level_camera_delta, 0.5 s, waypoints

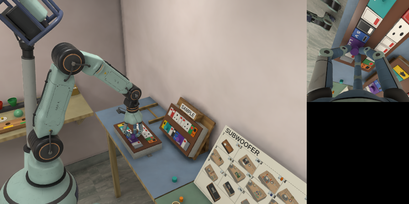R -116 851 1115, 0 100 3, 87 -2 49, 15, tips 0 -26 146, 9 5 147, -9 5 147. Base. Camera 1735, -1 51 86, 100 2 0

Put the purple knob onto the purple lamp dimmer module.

R500508499502500500485t500507497i498497499m503494497 B500500500
